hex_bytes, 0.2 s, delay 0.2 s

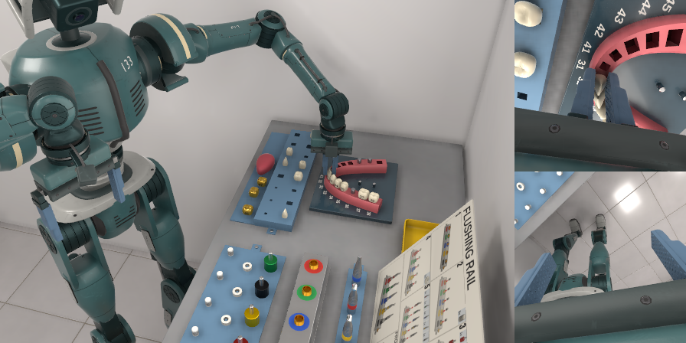R -296 552 606, 0 100 0, -67 0 -75, 110. L 181 868 1110, 1 100 0, 99 -1 -13, 13. Base. Camera 923, -2 62 79, 100 3 0

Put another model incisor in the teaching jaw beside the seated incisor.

800800800800800800000800800800800800800C9C800800800
